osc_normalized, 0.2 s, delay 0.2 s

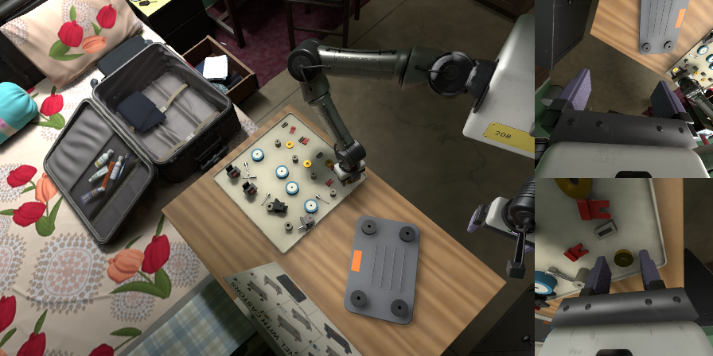R 185 -419 32, -1 0 -100, -82 57 1, 46. L 369 -18 465, 0 0 -100, 0 -100 0, 94. Base. Camera 753 -222 1299, -31 -33 -89, -48 87 -15

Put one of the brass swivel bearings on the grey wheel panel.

[0.002, -0.001, -0.016, 0.000, 0.000, 0.000, 0.02, 0.000, 0.000, 0.000, 0.000, 0.000, 0.000, -1.00, 0.000, 0.000, 0.000]
